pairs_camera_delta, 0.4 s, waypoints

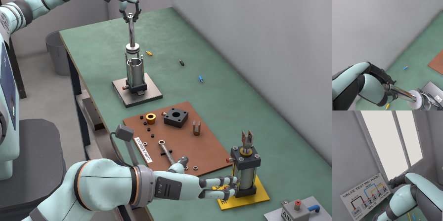R 72 104 790, 57 -16 81, 80 32 -50, 81, tips 13 -10 103, 18 89 104, 3 90 105. L -122 -319 1615, 2 78 62, -92 26 -30, 12, tips 12 -25 104, 19 -50 105, 3 -50 105. Base. Camera 1066, -3 -78 -62

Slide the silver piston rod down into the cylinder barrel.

R: position x=+0 y=+1 z=-1 rotation rx=+0.0 ry=+0.1 rz=+0.0 | L: position x=+0 y=+0 z=-3 rotation rx=-0.2 ry=+0.4 rz=+0.1 grip=-12 thumb thumb_x=+3 thumb_y=-22 thumb_z=-8 index index_x=-2 index_y=+14 index_z=-6 middle middle_x=+1 middle_y=+8 middle_z=-4 | base forward=+0 left=+0 turn_left=+0.0
